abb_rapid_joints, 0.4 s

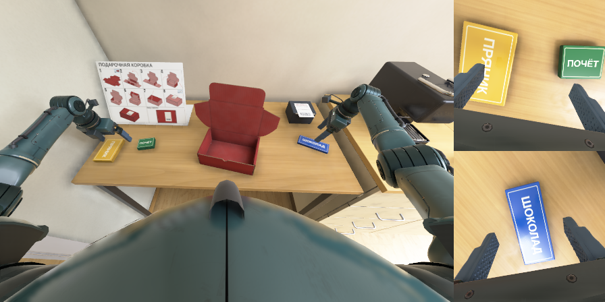R joints 56 33 -24 38 52 -88 -74, 593 -422 880, 11 22 -97, 88 -48 -1, 84. L joints 43 51 -33 65 59 -78 -2, 551 483 887, 25 -1 -97, -2 -100 0, 110. Torso joints 450. Base. Head 0 52. Camera 105 0 1371, 62 0 -79, 0 -100 0
T_ROB_R: MoveAbsJ [55.9,33.1,-24.4,38.2,52.4,-87.6,-73.9], vmax, fine, tool0;
T_ROB_R: g_MoveTo 84.0;
T_ROB_L: MoveAbsJ [42.7,51.3,-33.1,65.3,59.2,-78.0,-2.2], vmax, fine, tool0;
T_ROB_L: g_MoveTo 110.0;
Set_torso [450.2];
Set_base [0.0,0.0,0.0];
Set_head [0.0,52.0];

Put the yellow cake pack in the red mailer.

T_ROB_R: MoveAbsJ [55.5,33.1,-24.4,38.8,52.1,-87.4,-73.5], vmax, fine, tool0;
T_ROB_L: MoveAbsJ [48.4,50.3,-32.6,49.0,59.7,-76.7,-15.1], vmax, fine, tool0;
Set_base [0.1,0.0,0.0];
Set_head [0.1,52.0];
